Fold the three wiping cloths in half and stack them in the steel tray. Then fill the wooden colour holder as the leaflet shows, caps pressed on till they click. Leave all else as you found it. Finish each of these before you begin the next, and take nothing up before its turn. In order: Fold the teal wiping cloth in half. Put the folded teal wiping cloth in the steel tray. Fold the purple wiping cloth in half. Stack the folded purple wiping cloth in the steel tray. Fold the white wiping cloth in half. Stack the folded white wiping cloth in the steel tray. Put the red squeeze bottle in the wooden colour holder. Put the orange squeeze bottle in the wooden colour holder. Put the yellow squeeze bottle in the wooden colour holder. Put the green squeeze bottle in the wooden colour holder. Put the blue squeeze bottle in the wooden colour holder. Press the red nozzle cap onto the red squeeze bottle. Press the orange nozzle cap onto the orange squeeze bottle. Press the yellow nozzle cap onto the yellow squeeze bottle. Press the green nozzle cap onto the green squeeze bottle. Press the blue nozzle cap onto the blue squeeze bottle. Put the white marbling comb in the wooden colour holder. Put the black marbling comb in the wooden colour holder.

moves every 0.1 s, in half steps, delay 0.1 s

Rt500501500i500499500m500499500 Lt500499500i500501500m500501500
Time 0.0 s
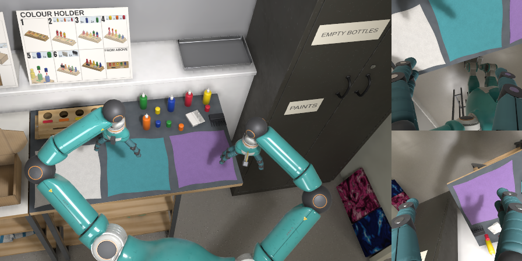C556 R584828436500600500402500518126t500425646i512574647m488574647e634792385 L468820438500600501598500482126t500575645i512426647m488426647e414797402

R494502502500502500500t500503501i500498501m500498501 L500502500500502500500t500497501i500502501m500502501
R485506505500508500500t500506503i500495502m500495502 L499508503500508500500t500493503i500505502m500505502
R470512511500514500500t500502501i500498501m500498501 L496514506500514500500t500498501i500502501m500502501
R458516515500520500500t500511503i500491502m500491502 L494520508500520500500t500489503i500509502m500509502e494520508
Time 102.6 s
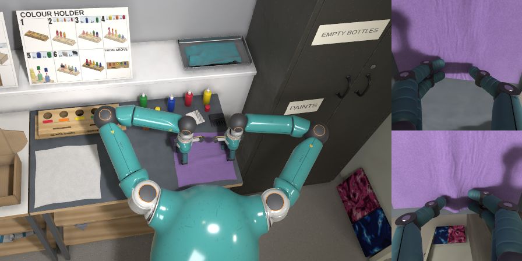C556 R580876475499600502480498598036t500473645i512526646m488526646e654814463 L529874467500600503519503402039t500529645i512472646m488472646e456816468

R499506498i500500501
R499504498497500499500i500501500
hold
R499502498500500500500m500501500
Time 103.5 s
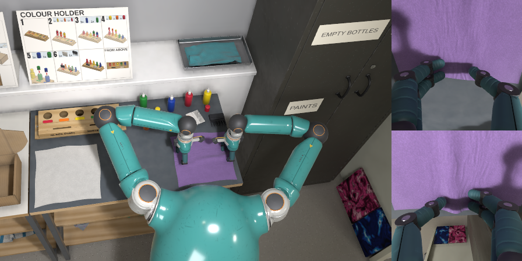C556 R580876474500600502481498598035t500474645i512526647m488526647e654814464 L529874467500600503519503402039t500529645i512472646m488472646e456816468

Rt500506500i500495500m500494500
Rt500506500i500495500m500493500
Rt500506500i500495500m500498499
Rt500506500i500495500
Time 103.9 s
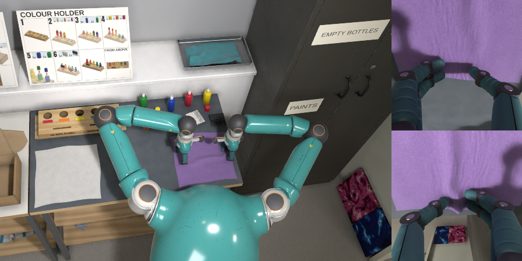C556 R580876474500600502481498598026t500480646i512520647m488525648e654814464 L529874467500600503519503402039t500529645i512472646m488472646e456816468

Rt500506500i500495500
Rt500506500i500495500
Rt500507499i500495500
Rt500502499i500495500
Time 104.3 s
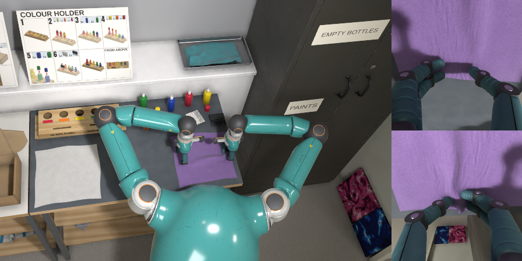C556 R580876474500600502480498598017t500485646i512514647m488524646e654814463 L529874467500600503519503402039t500529645i512472646m488472646e456816468

Ri500495500
Ri500494499
Ri500494500
Ri500494499m500501500
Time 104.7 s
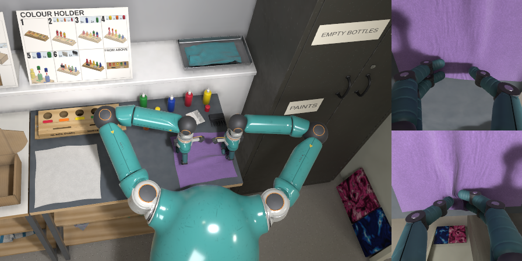C556 R580876474500600502481498598013t500486646i512510647m488523646e654814464 L529874467500600503519503402039t500529645i512472646m488472646e456816468

Ri500499499
Rt500504499i500496498m500497500
Rt500505498
hold
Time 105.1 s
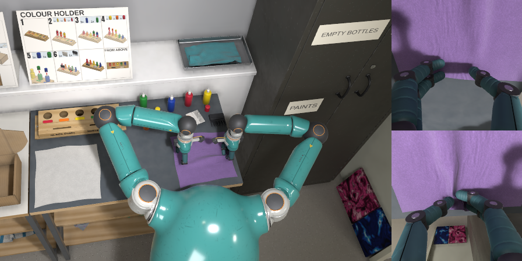C556 R580876474500600502481498598010t500488645i512506646m488524646e654814464 L529874467500600503519503402039t500529645i512472646m488472646e456816468

Rm500496499
hold
hold
R500500500
R500498500
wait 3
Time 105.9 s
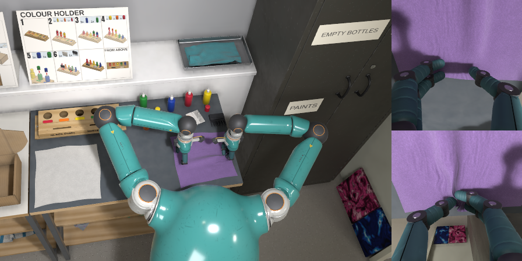C556 R580876474500600502481498598005t500491644i512505646m488520646e654814464 L529874467500600503519503402039t500529645i512472646m488472646e456816468

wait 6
R500498500
R500496500
R500492500
R500490500
R500490500
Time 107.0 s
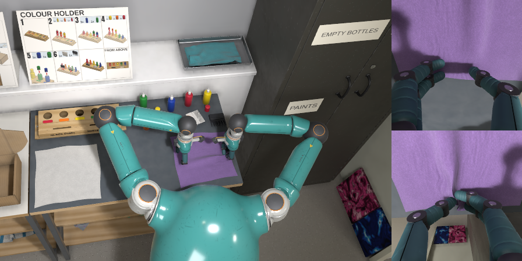C556 R580875474500600502481498598005t500491644i512505646m488520646e654814463 L529874467500600503519503402039t500529645i512472646m488472646e456816468

R500488500
R500486500
R500486500
R500486500
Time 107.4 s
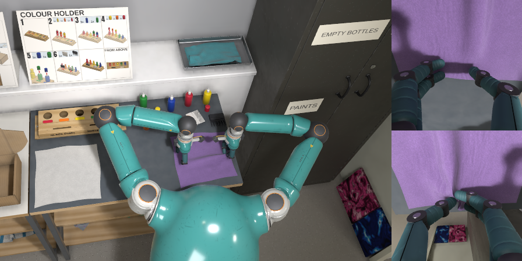C556 R580873474500600502481498598005t500491644i512505646m488520646e654813463 L529874467500600503519503402039t500529645i512472646m488472646e456816468

R500486500
R500488500
R500488500
R500488500
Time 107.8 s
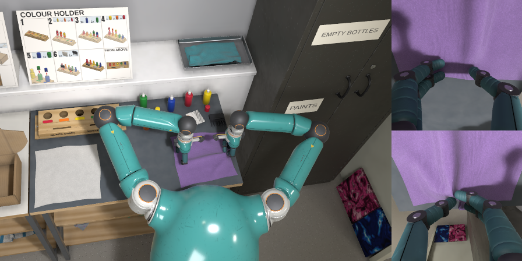C556 R580870474500600502481498598005t500491644i512505646m488520646e654812463 L529874467500600503519503402039t500529645i512472646m488472646e456816468

R500490500
R500492500
R500494500
hold
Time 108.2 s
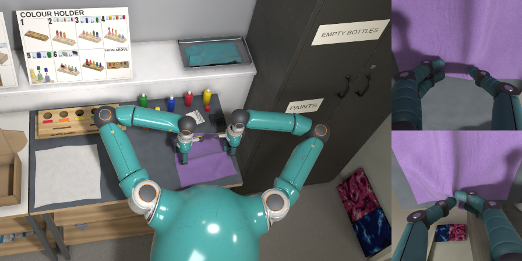C556 R580867474500600502481498598005t500491644i512505646m488520646e654811462 L529874467500600503519503402039t500529645i512472646m488472646e456816468

hold
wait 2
L502500499
L503500497t500497500i500502500m500502500
L505502496i500503500m500503500
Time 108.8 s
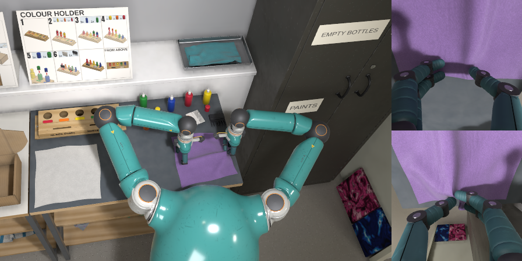C556 R580867474500600502481498598005t500491644i512505646m488520646e654810462 L530874467500600503520503402039t500529645i512472646m488472646e456816468

L505502496498500501500i500502500m500502500
L505504496t500497499i500503499m500503499
L503506497t500499500i500501500m500501500
L501506497t500496500i500503500m500503500
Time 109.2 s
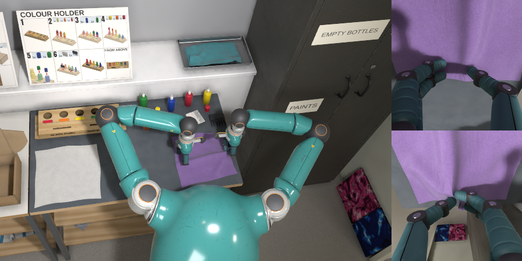C556 R580867474500600502481498598005t500491644i512505646m488520646e654810462 L531874466499600502519502402033t500525645i512475646m488475646e457816469

L502506499t500500501i500500501m500500501
L500506500t500497500i500503500m500503500
L500506500t500502500i500499500m500499500
hold
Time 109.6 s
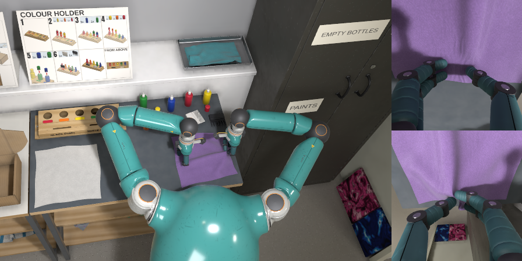C556 R580867474500600502481498598005t500491644i512505646m488520646e654811462 L531876466499600502520502402029t500523645i512477646m488477647e458817469

L500502500i500499500m500499500
hold
hold
Lt500496500i500504500m500504500
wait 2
Lt500496500i500504500m500505500
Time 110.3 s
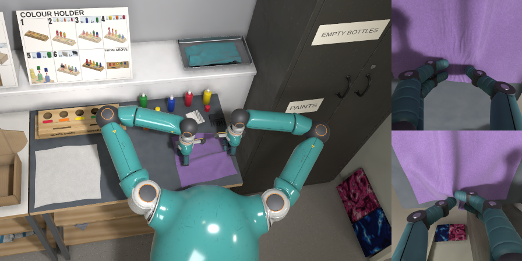C556 R580867474500600502481498598005t500491644i512505646m488520646e654811462 L531876466499600502520502402026t500522645i512479646m488478646e458817469

Lt500496500i500504500
Lt500495500i500504500m500505500
Lt500495500i500504500m500505500
Lt500499500i500504500m500505500
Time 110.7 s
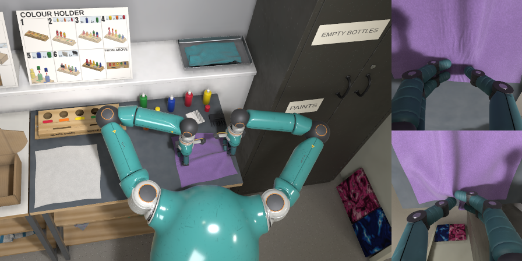C556 R580867474500600502481498598005t500491644i512505646m488520646e654810462 L531876465500600502519502402021t500521646i512483646m488483647e458817469

Lt500500499i500504500m500505500
Li500504500m500505500
Li500504501m500505500
Li500504500m500505500
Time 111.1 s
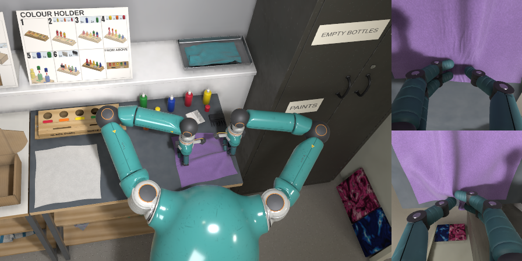C556 R580867474500600502481498598005t500491644i512505646m488520646e654811462 L531876466500600502519502402017t500521645i512488646m488487647e458817469

Li500505500m500506500
Li500506500m500506500
Lt500501500i500505500m500501499
Li500505500
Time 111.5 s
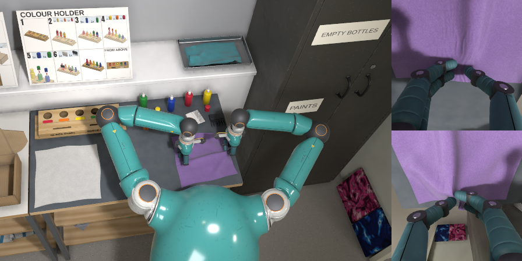C556 R580867474500600502481498598005t500491644i512505646m488520646e654810462 L531875466499600502520502402013t500521645i512493647m488489648e458817469

Li500506500
Lt500498500i500502499m500505499
Lt500495498i500504497m500507498
hold
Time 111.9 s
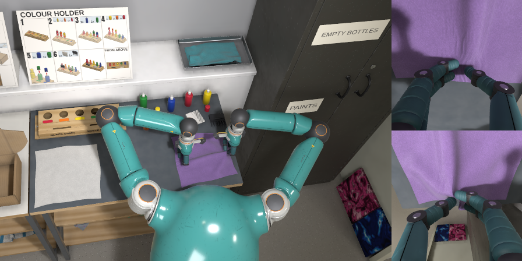C556 R580867474500600502481498598005t500491644i512505646m488520646e654810462 L531876466500600502520502402010t500521645i512496647m488491646e458817469

Lt500496499m500504499
Li500501500
hold
Lt500499500m500502500
Lt500499500i500501500
hold
Lt500499500i500501500m500502499
R500498500 Lt500499500i500501500
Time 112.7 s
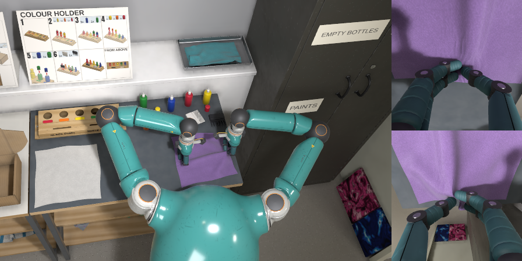C556 R580867474500600502481498598005t500491644i512505646m488520646e654810462 L531876466499600502519502402000t500515644i512500645m488496645e458817469

R500496500 L500498500
R498492501 L500494500t500501500i500498500m500498500
R498488501 L503490501t500507501i500486502m500488502
R498486501 L503490501t500514502i500475502m500477502
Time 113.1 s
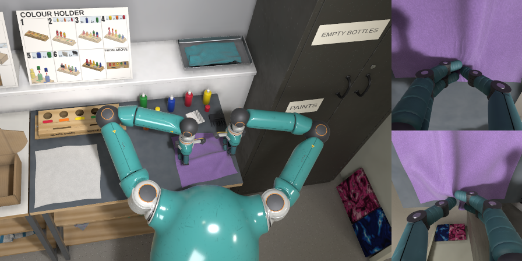C556 R579866474499600502481498598005t500491644i512505646m488520646e653810462 L531875466499600502520502402000t500515644i512500645m488496645e458817469

R498484501 L502488499t500515501i500475501m500476501
R498484501 L502488499t500510501i500481500
R496484501 L503490501m500491500
R496482501 L503492501
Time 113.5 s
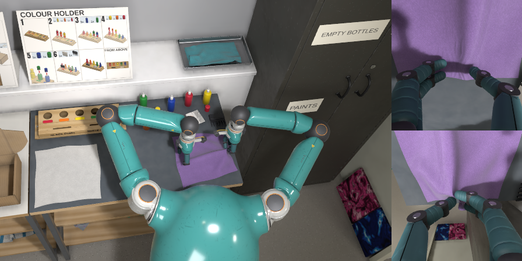C556 R579862474499600502481498598005t500491644i512505646m488520646e653809462 L531873466500600502520502402040t500530645i512474646m488473646e458815469

R496482501 L500494500
R494484502 L500494500i500499500
R494486502e493486498 L500494500
R496488501 L503496501
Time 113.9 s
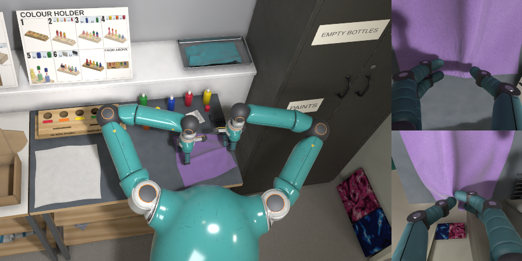C556 R578859474499600502481498598005t500491644i512505646m488520646e652807462 L532871466500600502519502402043t500531646i512470646m488470646e458815469

R498492501
R499496503 L500498500
hold
hold
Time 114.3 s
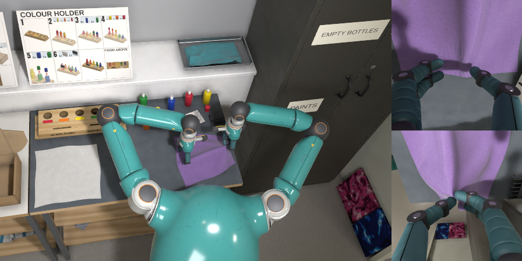C556 R578857475499600502481498598005t500491644i512505646m488520646e651805462 L532871466500600502520502402043t500531646i512470646m488470646e459814469

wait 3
L502502499
L502504499t500499500
L502506499t500496499i500502500m500503500
L502508499t500497500i500503500
L504508499t500497500i500502500m500502500
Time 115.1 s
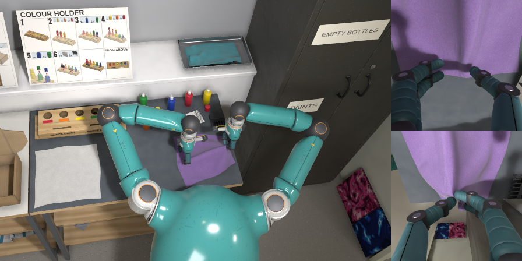C556 R578857475500600502481498598005t500491644i512505646m488520646e651805462 L532871466500600502520502402042t500530645i512471646m488471646e459815469

L504508499497500499500t500496499i500503499m500503499
L504510501t500499500i500501500m500501500
L503510501t500496499i500503499m500503499
L502510499t500500501i500500501m500500501
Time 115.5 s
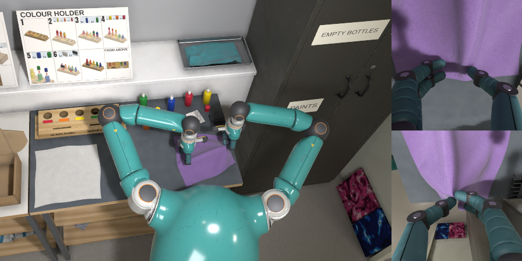C556 R578857475500600502481498598005t500491644i512505646m488520646e651805462 L533873466500600501520501402035t500526645i512474646m488474646e459816470

L500510500t500497500i500502500m500502500
L500510500t500502501i500500501m500500501
L500508500
L500506500
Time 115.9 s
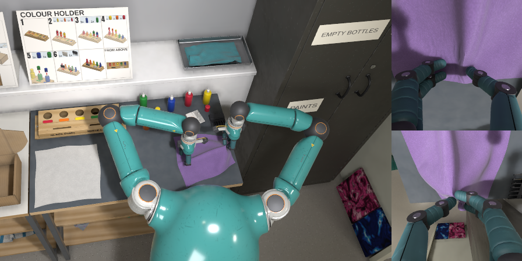C556 R578857475500600502481498598005t500491644i512505646m488520646e651805462 L533875466500600501520501402032t500524645i512475646m488475646e460817470

L500506500t500501500
hold
Lt500501500
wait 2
Lt500495500i500505500m500505500
hold
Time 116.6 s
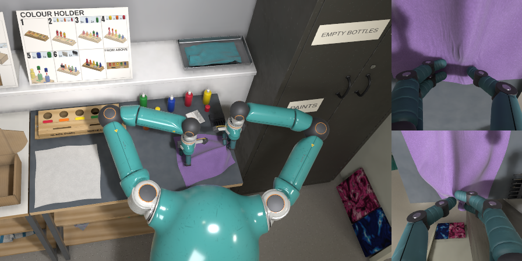C556 R577857475500600502481498598005t500491644i512505646m488520646e651805462 L533876466500600501520501402033t500526645i512475646m488476646e460817470

Lt500495500
Lt500494500i500506500m500505500
Lt500494500m500506500
Li500506500
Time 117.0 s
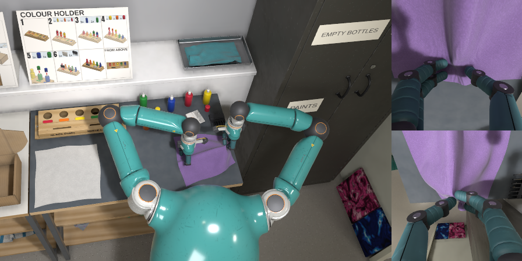C556 R577857475500600502481498598005t500491644i512505646m488520646e651805462 L533876466500600502520501402027t500521646i512478647m488477647e460817470

Lt500493499i500506499m500502499
Lt500494499i500506499
Lt500494500i500506500
Lt500499500m500501500
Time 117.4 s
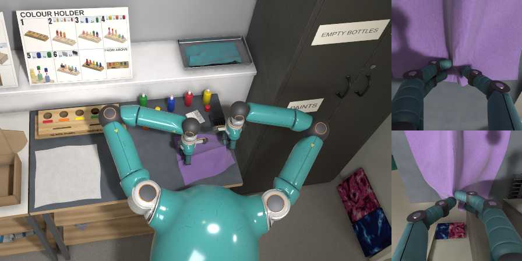C556 R578857475499600502481498598005t500491644i512505646m488520646e651805462 L533876466500600501520501402019t500516646i512484647m488476647e460817470

Li500505500
Lt500496499i500503499m500502500
Lt500492497i500505498m500504499
Lt500489496i500507497m500506498
